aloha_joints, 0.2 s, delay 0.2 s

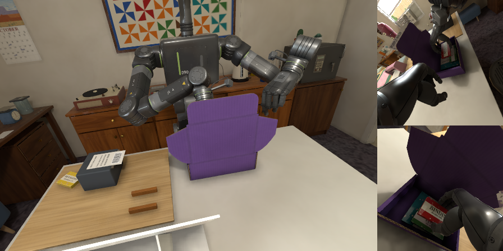R joints 59 16 -62 108 26 -104 67, 466 -9 99, 0 0 -100, 100 -1 0, 49, tips 15 13 124, 21 78 125, 4 78 125, -13 78 122, -28 74 109. L joints 47 39 -20 103 80 -99 -29, 452 211 165, 0 0 -100, -34 94 0, 14, tips 15 -27 125, 15 -67 125, 6 -43 74, -10 -40 66, -21 -39 60. Torso joints 339. Base. Camera 976 -146 458, -87 9 -49, 16 98 -10
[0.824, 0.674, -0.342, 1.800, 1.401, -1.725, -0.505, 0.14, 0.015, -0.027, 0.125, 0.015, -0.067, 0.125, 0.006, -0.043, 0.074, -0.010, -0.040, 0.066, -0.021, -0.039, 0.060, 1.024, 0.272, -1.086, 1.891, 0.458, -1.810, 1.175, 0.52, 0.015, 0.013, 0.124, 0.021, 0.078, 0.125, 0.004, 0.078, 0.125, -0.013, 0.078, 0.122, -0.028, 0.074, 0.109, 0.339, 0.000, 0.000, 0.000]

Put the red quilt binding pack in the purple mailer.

[0.823, 0.674, -0.342, 1.800, 1.401, -1.725, -0.506, 0.14, 0.015, -0.027, 0.125, 0.015, -0.067, 0.125, 0.007, -0.043, 0.073, -0.010, -0.040, 0.065, -0.021, -0.039, 0.059, 0.953, 0.293, -1.134, 1.863, 0.389, -1.721, 1.190, 0.36, 0.015, 0.032, 0.121, 0.021, 0.067, 0.124, 0.005, 0.072, 0.124, -0.012, 0.075, 0.121, -0.028, 0.073, 0.109, 0.339, 0.000, 0.000, 0.000]
